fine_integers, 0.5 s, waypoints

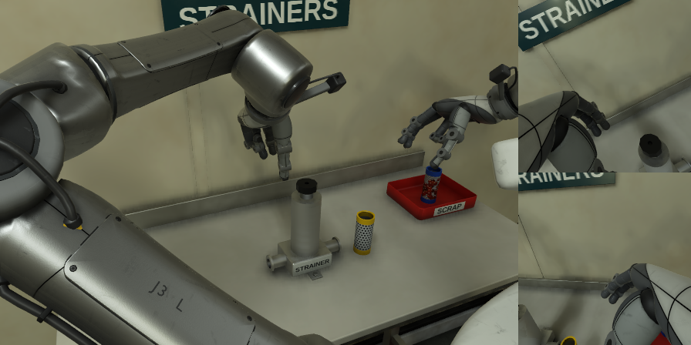R 452 -221 231, 18 58 -80, 96 -29 0, 80, tips 11 3 134, 25 99 136, 7 99 136, -11 43 71. L 515 68 257, 6 -22 -97, -99 13 -9, 60, tips 12 -13 134, 26 -89 135, 6 -88 135, -11 -44 69. Base. Camera -29 402 574, 77 -42 -47, -49 -87 -2
45206,-22058,23084,-21442,-15854,-7181,7958,1082,325,13415,2548,9884,13571,719,9922,13560,-1064,4315,7117,51536,6792,25667,19842,-22855,3103,5980,1240,-1266,13357,2555,-8922,13530,633,-8809,13483,-1067,-4405,6895,0,0,0

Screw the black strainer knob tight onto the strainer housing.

45203,-22157,23054,-21473,-15867,-7168,7953,1098,243,13418,2558,9880,13563,649,10002,13557,-1068,4366,7057,50846,16351,26762,23107,-16365,6887,7943,1040,-266,13357,2555,-9922,13530,633,-9909,13483,-1070,-4370,7035,15,1,-3
